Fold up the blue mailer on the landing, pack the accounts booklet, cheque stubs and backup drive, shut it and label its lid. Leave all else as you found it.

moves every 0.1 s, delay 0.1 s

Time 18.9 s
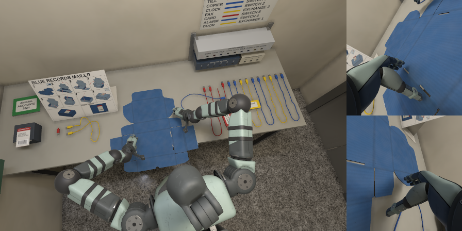C569 R512797362506599510419499558081t513489603i518588605m503590605r489590602e571692334 L447798314501600496494496400081t513511603i518412605m503410606r489410602e400702260

R516501509500485508500 L549503490503506500500
R516501509500485508500e523515498 L541506492502505500500
R516501510500485508500 L530509494502503500500
R515501510500485508500 L515512496e506517509
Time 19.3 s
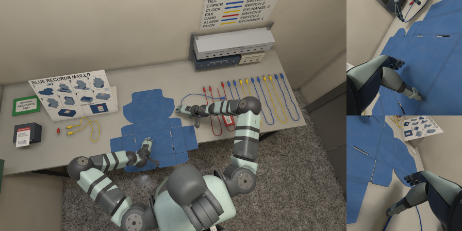C569 R519798367492599510408489538081t513489603i518589604m503590605r489590602e583697333 L467799310501600501486501401081t513511603i518412605m503410606r489410602e408706273

R515502509499485508500 L504513498
R514501509499485508500 L499508499
R514501509500485508500
R514501510500485508500
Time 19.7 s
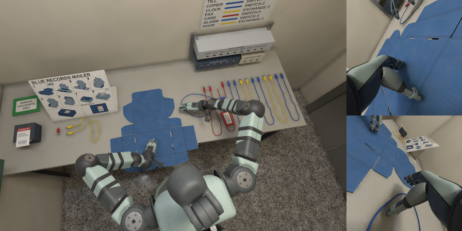C569 R526798372478597506404477516081t513489603i518589604m503590605r489590602e588704333 L471804310501600502485502401081t513511603i518412605m503410606r489410602e411712276

R515501510500485508500 L500499499500501500500
R515501509500485508500
R514501508500486507500
R509501504500491504500
